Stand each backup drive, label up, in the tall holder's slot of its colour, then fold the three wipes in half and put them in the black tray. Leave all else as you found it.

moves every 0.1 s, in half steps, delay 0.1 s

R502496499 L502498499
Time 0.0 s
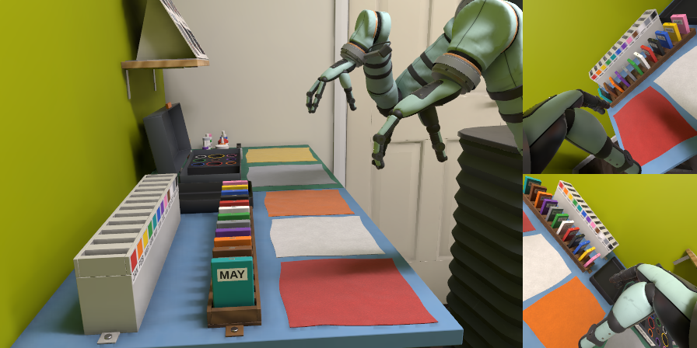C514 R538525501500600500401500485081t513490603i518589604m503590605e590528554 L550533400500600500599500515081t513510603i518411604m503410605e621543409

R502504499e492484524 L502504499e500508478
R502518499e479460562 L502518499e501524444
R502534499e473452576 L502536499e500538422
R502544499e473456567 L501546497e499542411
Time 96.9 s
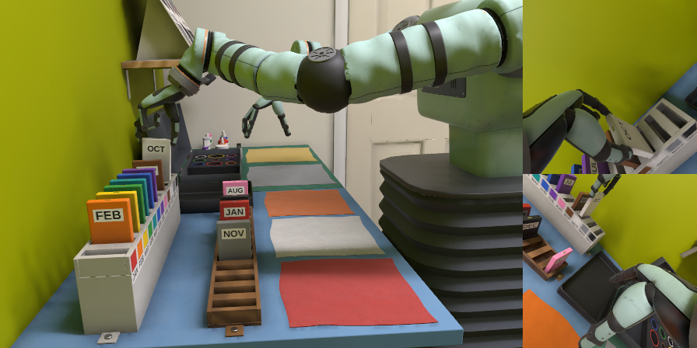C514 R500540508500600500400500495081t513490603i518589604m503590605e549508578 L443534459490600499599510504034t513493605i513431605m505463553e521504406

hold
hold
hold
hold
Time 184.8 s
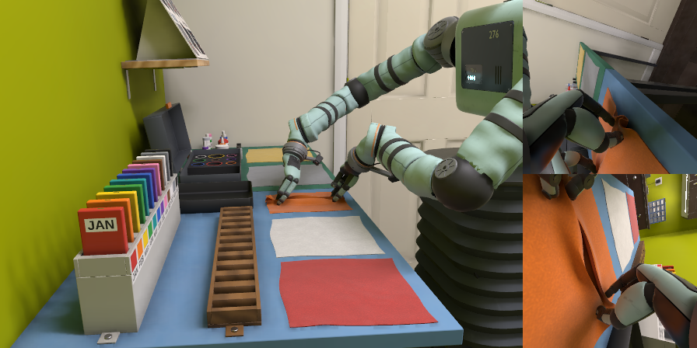C514 R506582505450587497505499400007t513527603i513557604m506537557e571522582 L541582506449586499504502400003t513471603i513447606m505463558e576547412

Lt500501501i500502500m500500502
Rt500493501i500502500m500500501 Lt500506501i500497500m500500502
Rt500484502i500510501m500500505 Lt500517501i500487500
Rt500477502i500517501 Lt501525501i500479500m500500502
Rt501477501i500518501m499500505 Lt501525500i500477500m500500502
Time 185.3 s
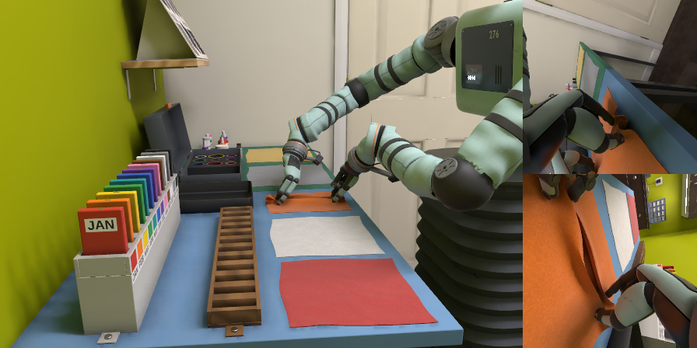C514 R506582506450587497505499400014t512521604i513560605m506537558e571522582 L541582506449586499504502400011t511477604i513443605m505463560e576547412

Rt502480499i501518499m499500504 Lt502522499i500480499
Rt502485499i501513499 Lt503517498i501486498
Rt503489499i501510499 Lt504513498i501491498
Rt503490499i501508499 Lt504511498i500496499
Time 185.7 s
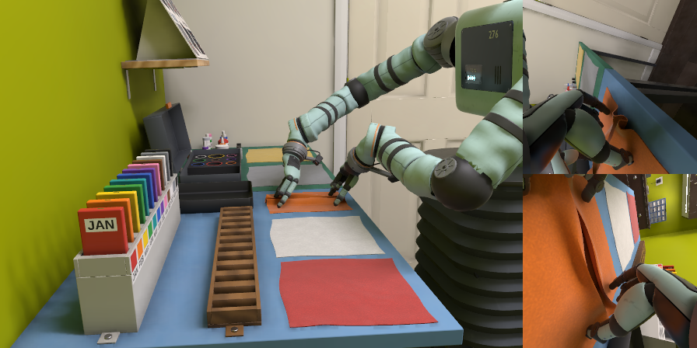C514 R506582506450587497505499400044t511501604i512578605m505537562e571522582 L541582506449586499504501400045t511499604i513420604m505463562e576547412

Rt503493499 Lt504508499i500500501
Rt504493499i501506499 Lt504506499
Ri501503500 Lt505504500i500502501
Rt504496499i501503500 Lt503503500i500500501
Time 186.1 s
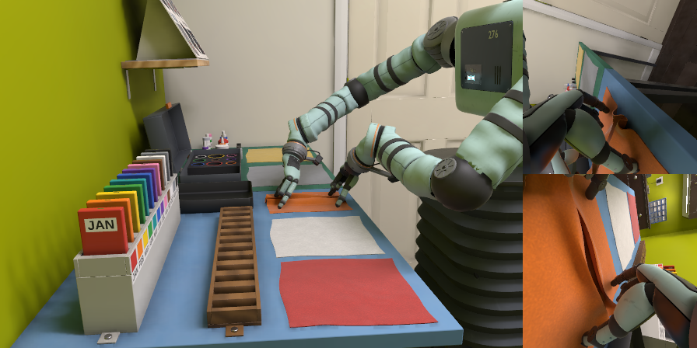C514 R506582506450587497505499400054t512494604i513585604m505537562e571522582 L541582506449586499504501400054t513507603i513418605m505463562e576547412

Ri501501500
Rt503496500i500502500
Rt504497500i500501500 Li500498500
Lt502503500i500497500
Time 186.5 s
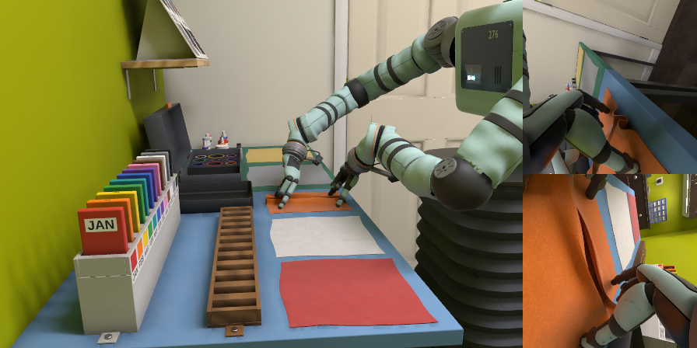C514 R506582506450587497505499400058t513492604i513587604m505537562e571522582 L541582506449586499504501400054t513508603i512418606m505463562e576547412

Rt503497500 Li501495499
Lt503502500
Rt502498499 Lt503500500
Lt503499500i501498499
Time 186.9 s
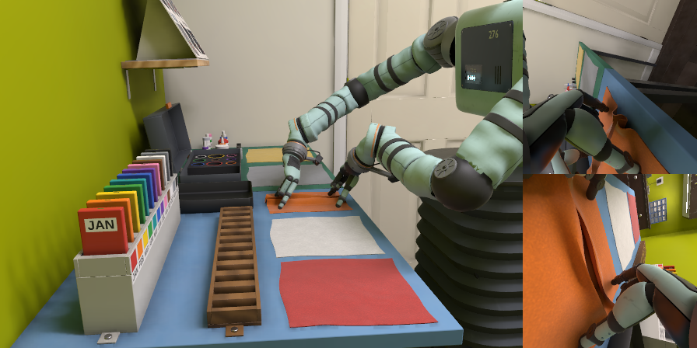C514 R506582506450587497505499400058t513491604i513587604m505537562e571522582 L541582506449586499504501400058t513509603i513414605m505463562e576547412

Rt502499500i500499500 Lt502498500
Rt502500500 Lt502497501
Lt502496501
Rt502501500i500497501 Lt502495501
Ri500496501 Lt502494501
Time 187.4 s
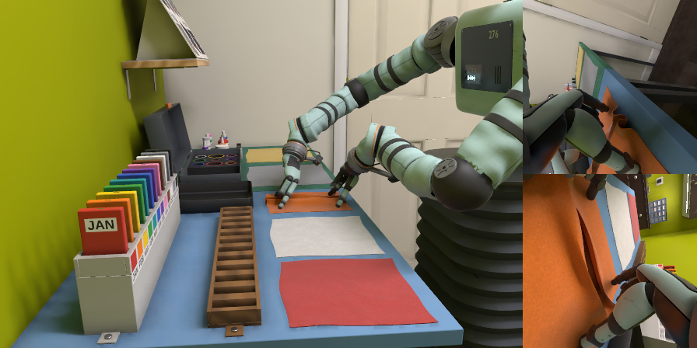C514 R506582506450587497505499400058t513491604i513587604m505537562e571522582 L541582506449586499504501400058t513509603i513414605m505463562e576547412

Rt502502500i500494501 Lt502493501
Ri500494501 Lt502494501i500499500
Rt502503500i500493501 Lt502494501
Rt502504501i500493502 Lt503496500
Rt502504501i501492502 Lt503498500
Rt502505501i501492502
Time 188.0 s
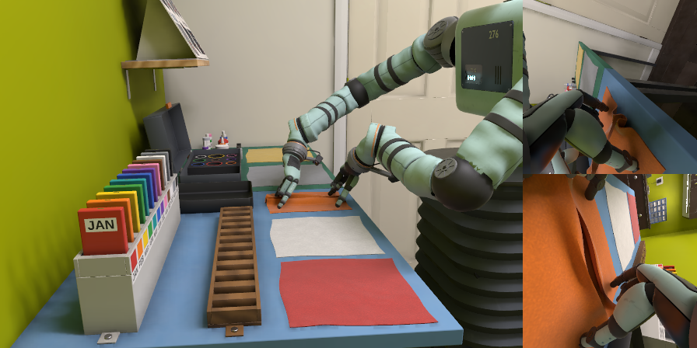C514 R506582506450587497505499400054t513492603i512582605m505537562e571522582 L541582506449586498504501400054t513505604i513413605m505463562e576547412

Ri501492501
Rt501504500 Li500501500
Ri501493501
hold
Rt501502500i502494501
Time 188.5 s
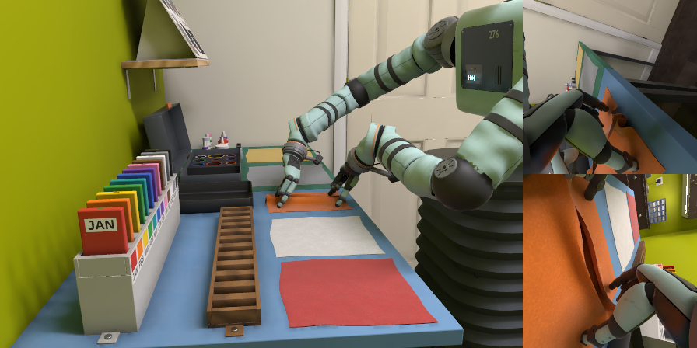C514 R506582506450587497505499400049t513496604i512578606m505537562e571522582 L541582506449586498504501400054t513505604i513414605m505463562e576547412

Lt503498500
Ri502494501 Li500501501
Rt502502500
hold
Rt503501501i502494501 Lt504497500
Rt504501501
Li500502500
Rt503501500
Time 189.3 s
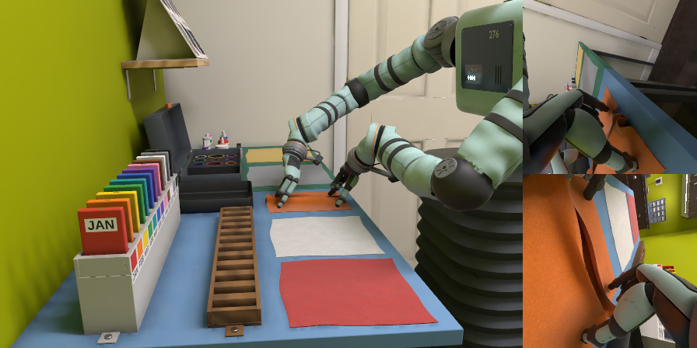C514 R506581505450587497505499400047t514497604i513577607m505537562e571522582 L541582506449586498504501400053t513504603i513414605m505463562e576547412

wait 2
Rt502501500i501496501
Li500501500
Rt502500500 Li500503501
Ri501497500 Li500504501
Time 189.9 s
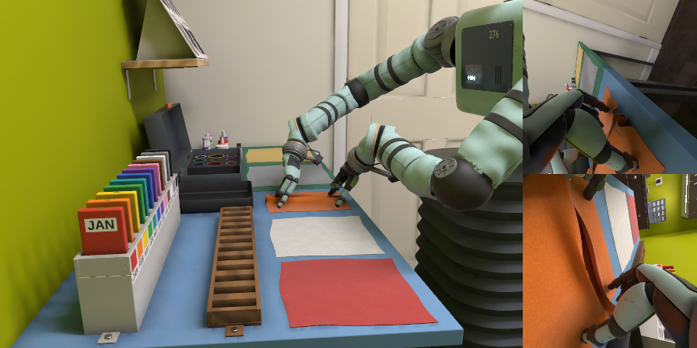C514 R506581505450587497505499400047t514497604i513577607m505537562e571522582 L541582506449586498504501400052t513504603i513416605m505463562e576547412

Li500505501
Ri502498500 Li500506501
Ri502499500 Li501505501
Li501504501
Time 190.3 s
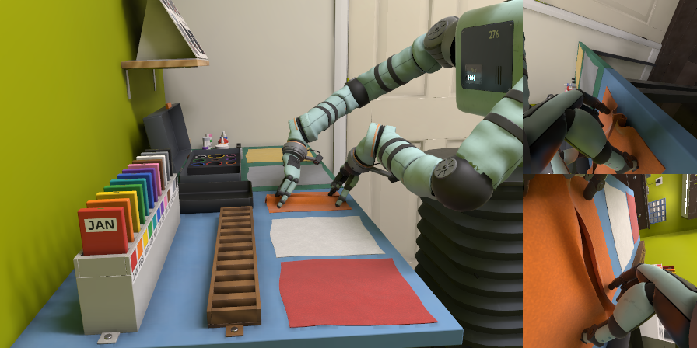C514 R506582505450587497505499400047t514497604i513577606m505537562e571522582 L541582506449586498504501400050t513504603i512421606m505463562e576547412

Li501504501
Li501504501
Ri501498501 Li501505501
Ri501497501
Lt504498501
hold
Ri501498500
Lt503498500
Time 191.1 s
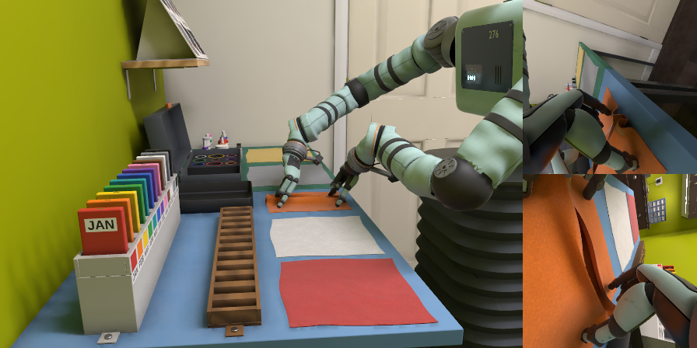C514 R506582505450587497505499400047t514497604i513577607m505537562e571522582 L541582506449586499504501400048t514504604i513423607m505463562e576547412

Ri501499500 Lt503499500
hold
R501494502 L502492499t503498500i502503500
R502484504t501504502 L501482502t501495503i501502501
R501482502t498512502i499495500 L501482502t499488501i500502499
Rt497514501i499493499 Lt497487500i499505498
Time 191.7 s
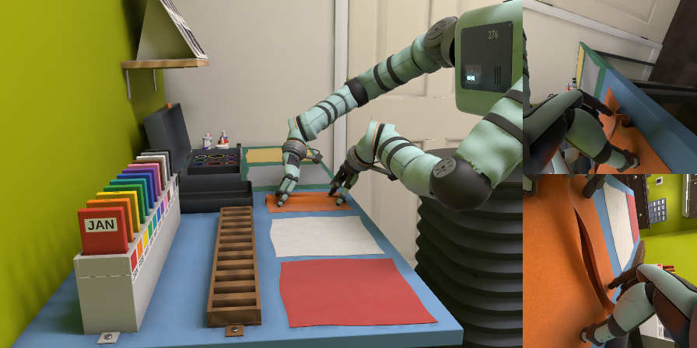C514 R506580506450587497505499400047t516497604i514577607m505537562e571521583 L541580506450586499504501400046t516503604i514425607m505463562e575546412

Rt498509500 Lt498493499i499504498
Rt499505499i500495499 Lt499495499i500500499
Rt500503499i500496499m500500499 Lt500499500i500503500
Rt500496500i500499500m501500500 Lt500498500
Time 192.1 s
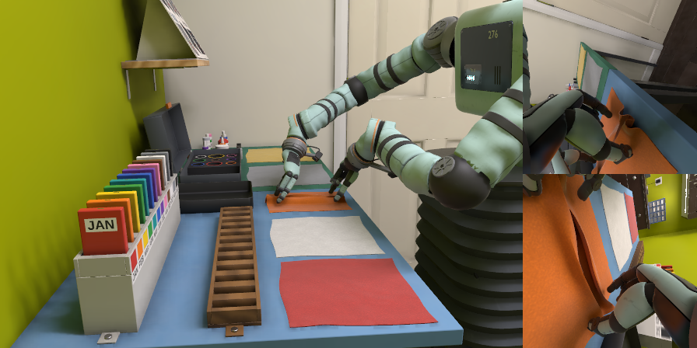C514 R506579506450587497505499400031t513510605i513569606m505537562e570521583 L541579506449586499504501400032t513491605i513429605m505463562e575546412

Rt500500499i500499500 Lt500496500i500508500
Lt499500500i500501500
Rt500502500 Lt500499500
R504498498 Lt500501500
R504502498 L502504499
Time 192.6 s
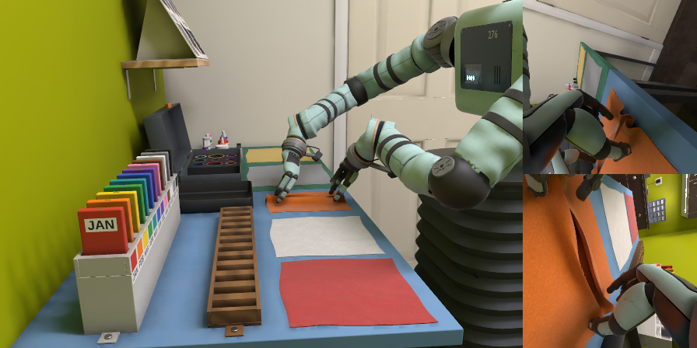C514 R506579506450587497505499400029t513510604i513567605m506537562e570521583 L541579506449586499504501400028t513489605i513434605m505463562e575546412

R502508499 L502510499
R502512499 L502512499
R503512496 L504512498
R503508496 L503508496
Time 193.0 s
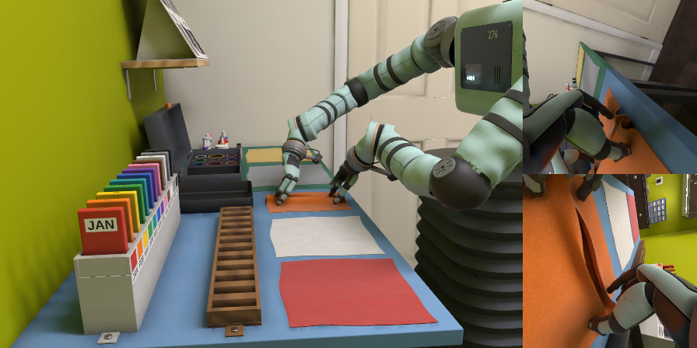C514 R506581506450587497505499400029t512510605i513567605m506537562e571522583 L541581507449586499504501400029t512489605i513433605m505463562e576547412

hold
Rt502502500i501501500
R500506500 Lt504500500
Rt503500500i501504500 Lt504502500i501498500
hold
Ri501505501 Lt505503500i501497500
Rt504497500i502507500 Lt505505500i501495500
Ri502508500 Lt506506500
